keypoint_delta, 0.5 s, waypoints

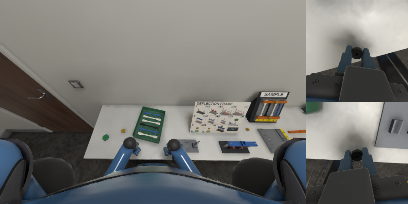R 122 860 148, 0 100 0, 97 0 24, 24. L -135 860 159, 0 100 0, 86 -1 -51, 24. Base. Head 0 54. Camera 897, 0 81 59, 100 0 0

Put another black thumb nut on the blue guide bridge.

R529455548524501504477501493 L509440551480500512520500487 B500500500
